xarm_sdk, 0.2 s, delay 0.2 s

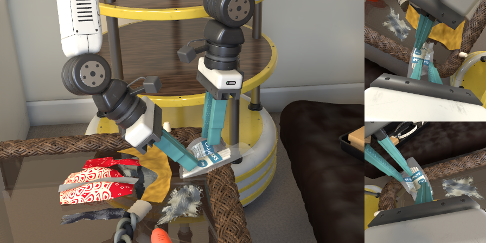R 654 6 27, 2 67 -74, 100 -4 0, 0. L 606 52 55, 12 -15 -98, -96 -28 -7, 20. Camera 1622 -21 681, -86 2 -50, 4 100 -4
right.set_servo_cartesian([654.4, 5.8, 26.7, -179.8, -42.1, 87.8])
right.set_gripper_position(0)
left.set_servo_cartesian([605.6, 52.3, 54.7, -175.8, -10.1, -74.4])
left.set_gripper_position(154)

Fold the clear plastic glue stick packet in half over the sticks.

right.set_servo_cartesian([653.5, 5.7, 24.3, -179.6, -41.9, 87.8])
left.set_servo_cartesian([594.2, 50.1, 32.3, -179.7, -10.2, -73.7])
